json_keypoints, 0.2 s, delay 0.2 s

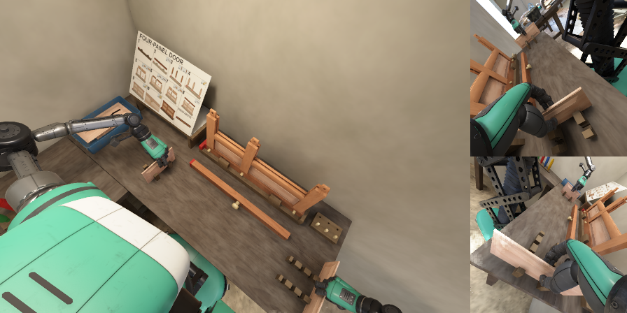R 336 -498 102, -1 0 -100, 2 100 0, 22, tips 16 27 125, 24 64 126, 7 65 125, -10 40 66, -21 39 60. L 347 339 102, -1 -1 -100, 1 100 -1, 23, tips 15 -28 124, 24 -66 125, 7 -66 125, -10 -40 66, -21 -39 59. Base. Camera 139 -117 964, 45 21 -87, 59 -80 12
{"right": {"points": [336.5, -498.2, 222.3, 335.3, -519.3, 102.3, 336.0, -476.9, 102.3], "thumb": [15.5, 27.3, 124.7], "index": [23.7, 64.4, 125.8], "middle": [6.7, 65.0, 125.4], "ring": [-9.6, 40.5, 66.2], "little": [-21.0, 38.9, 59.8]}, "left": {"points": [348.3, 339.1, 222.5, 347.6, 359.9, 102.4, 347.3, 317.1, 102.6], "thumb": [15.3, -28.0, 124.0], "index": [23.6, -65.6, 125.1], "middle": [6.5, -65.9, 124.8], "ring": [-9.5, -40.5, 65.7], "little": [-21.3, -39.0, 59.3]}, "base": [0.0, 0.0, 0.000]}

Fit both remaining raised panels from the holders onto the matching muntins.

{"right": {"points": [336.3, -498.2, 212.0, 335.5, -518.0, 92.0, 336.1, -478.2, 92.0], "thumb": [14.5, 29.3, 124.7], "index": [23.7, 64.4, 124.8], "middle": [6.7, 64.0, 125.4], "ring": [-10.6, 40.4, 66.2], "little": [-21.3, 39.4, 59.4]}, "left": {"points": [347.2, 338.9, 211.3, 346.7, 349.8, 91.2, 346.5, 327.0, 91.3], "thumb": [16.0, -44.4, 119.3], "index": [22.2, -58.0, 123.3], "middle": [6.0, -58.3, 122.4], "ring": [-10.5, -40.4, 62.3], "little": [-21.4, -40.0, 56.4]}, "base": [0.1, 0.1, 0.000]}
